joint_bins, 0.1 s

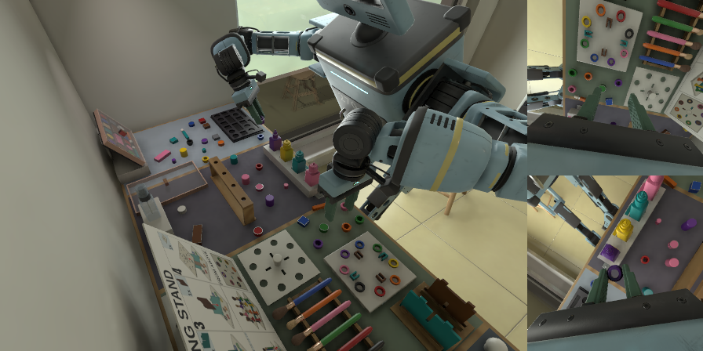R joints 117 50 -79 117 115 -89 -71, 392 -162 157, -32 29 -90, 66 76 1, 26. L joints 151 66 -112 126 -77 88 -27, 410 303 172, 0 0 -100, 100 10 0, 48. Torso joints 344. Base. Camera 728 602 666, -30 -67 -68, -90 43 -3

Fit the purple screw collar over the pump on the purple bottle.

126 121 128 133 128 126 123 38 128 128 128 128 128 128 128 112 128 128 128 128
